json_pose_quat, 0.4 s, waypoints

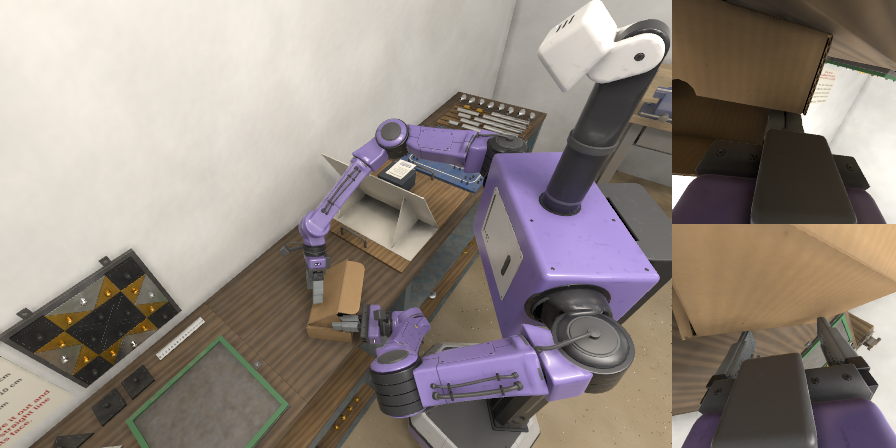R 574 -65 92, 5 53 -84, -36 80 48, 90. L 497 34 88, 99 -5 -12, 5 100 -4, 6. Base. Camera 386 493 976, 12 -69 -72, -99 -8 -9
{"right": {"position": [0.574, -0.065, 0.092], "rotation": [0.074, -0.169, 0.945, 0.269], "gripper": 0.090}, "left": {"position": [0.497, 0.034, 0.088], "rotation": [0.662, 0.005, 0.749, -0.032], "gripper": 0.006}, "base": [0.000, 0.000, 0.000]}

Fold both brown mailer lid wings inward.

{"left": {"position": [0.498, 0.034, 0.087], "rotation": [0.663, 0.027, 0.748, -0.033], "gripper": 0.022}, "base": [0.000, 0.000, -0.001]}
